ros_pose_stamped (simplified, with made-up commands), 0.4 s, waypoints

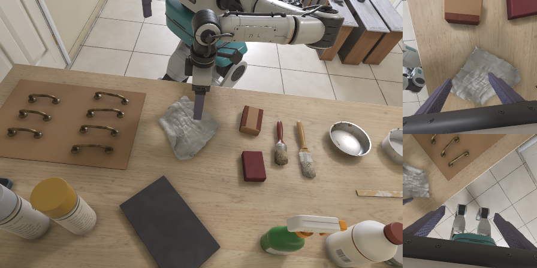R 366 70 250, 0 0 -100, 0 -100 0, 128. L 364 386 76, 0 0 -100, 67 74 1, 96. Camera 728 748 666, -41 -37 -83, -75 65 8
right_pose: {position: {x: 0.3658, y: 0.0699, z: 0.2501}, orientation: {x: -1.000, y: 0.000, z: 0.000, w: 0.000}}
right_gripper: {position: 0.1280}
left_pose: {position: {x: 0.3642, y: 0.3862, z: 0.0763}, orientation: {x: 0.358, y: 0.934, z: 0.003, w: 0.001}}
left_gripper: {position: 0.0958}

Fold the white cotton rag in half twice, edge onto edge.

right_pose: {position: {x: 0.3659, y: 0.0699, z: 0.2501}, orientation: {x: -1.000, y: 0.000, z: 0.000, w: 0.000}}
left_pose: {position: {x: 0.3519, y: 0.3824, z: 0.0578}, orientation: {x: 0.070, y: 0.998, z: 0.000, w: 0.001}}
left_gripper: {position: 0.1028}
